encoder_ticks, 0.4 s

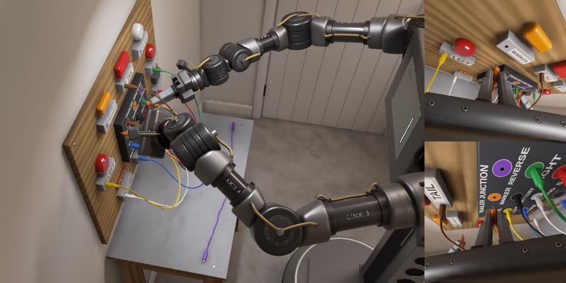R joints 72 20 -79 68 -7 -10 -32, 811 -32 1225, 76 61 -22, 1 -34 -94, 11. L joints 80 25 -51 70 -59 -30 -57, 804 177 1319, 76 -32 -56, 1 -86 50, 11. Torso joints 929. Base. Camera 472 859 2198, 11 -62 -78, -98 -19 1
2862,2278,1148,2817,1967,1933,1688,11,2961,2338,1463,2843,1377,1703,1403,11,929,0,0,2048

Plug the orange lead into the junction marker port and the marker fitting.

2862,2242,1146,2757,1972,1958,1680,0,2994,2307,1452,2758,1399,1727,1358,0,929,0,0,2048
